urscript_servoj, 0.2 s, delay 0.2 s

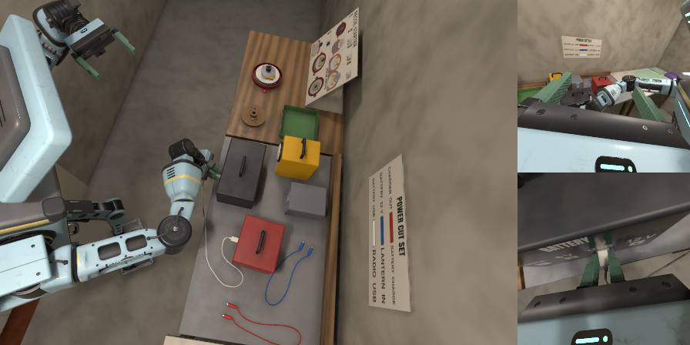R joints 96 10 -93 81 -140 95 111, 590 -72 851, 48 -36 -80, -61 -79 -1, 18. L joints 71 60 -6 131 -69 52 -8, 404 184 1291, 40 -91 -8, -92 -40 -6, 110. Torso joints 435. Base. Camera 459 -467 1912, 25 30 -92, 90 -43 11
servoj([1.6767, 0.1685, -1.6148, 1.4091, -2.4493, 1.6550, 1.9450]) # right
rq_move(214) # right
servoj([1.2362, 1.0553, -0.1022, 2.2780, -1.1977, 0.9014, -0.1319]) # left
rq_move(0) # left
set_torso([0.435])
set_base([0.000, 0.000, 0.0000])

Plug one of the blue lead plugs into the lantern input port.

servoj([1.6764, 0.1669, -1.6118, 1.4099, -2.4428, 1.6575, 1.9434]) # right
rq_move(186) # right
set_base([0.000, 0.000, 0.0002])
